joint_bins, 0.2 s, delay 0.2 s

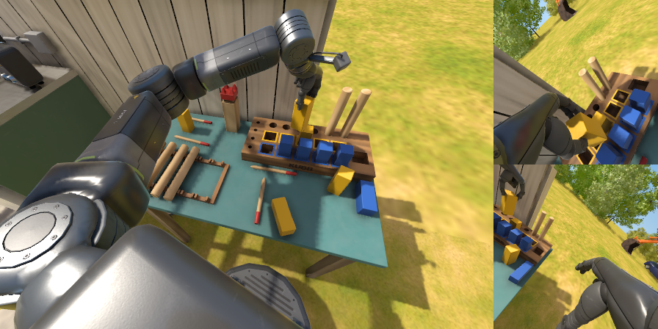R joints 68 88 -41 126 83 -66 26, 419 -332 332, 17 5 -98, 95 25 18, 96, tips 15 -12 123, 23 106 124, 6 106 125, -10 40 67, -21 39 60. L joints 87 35 -70 90 59 -78 43, 600 144 258, 0 -1 -100, -99 15 0, 40, tips 15 -18 124, 24 -73 125, 7 -73 125, -10 -43 56, -22 -42 51. Torso joints 262. Base. Head 31 50. Camera 90 38 603, 50 33 -80, 51 -86 -3

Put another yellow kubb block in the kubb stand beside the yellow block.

128 128 128 128 128 128 128 255 128 128 128 128 128 128 128 128 128 128 128 128 128 128 128 119 125 124 124 110 125 156 66 128 128 128 128 128 128 128 128 128 128 128 128 128 128 128 128 128 128 128 128 128
